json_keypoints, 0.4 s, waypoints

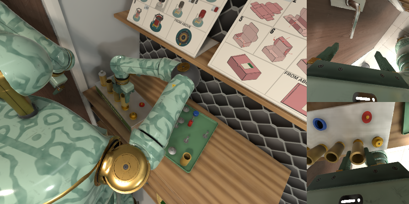R 445 -38 154, -1 0 -100, -43 -90 0, 38. L 310 251 283, 2 67 -74, -25 -72 -65, 110. Base. Camera -32 -308 772, 63 15 -76, 32 -94 8
{"right": {"points": [445.4, -37.6, 274.2, 457.2, -11.7, 154.1, 432.2, -64.1, 154.3]}, "left": {"points": [306.8, 170.6, 372.0, 293.3, 204.4, 240.5, 326.1, 297.4, 325.2]}, "base": [0.0, 0.0, 0.000]}

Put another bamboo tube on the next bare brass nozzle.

{"right": {"points": [444.8, -38.1, 258.6, 454.4, -16.5, 138.5, 433.9, -60.0, 138.7]}, "left": {"points": [307.3, 170.3, 371.8, 293.7, 204.1, 240.2, 326.5, 297.1, 325.0]}, "base": [0.3, -0.4, 0.001]}
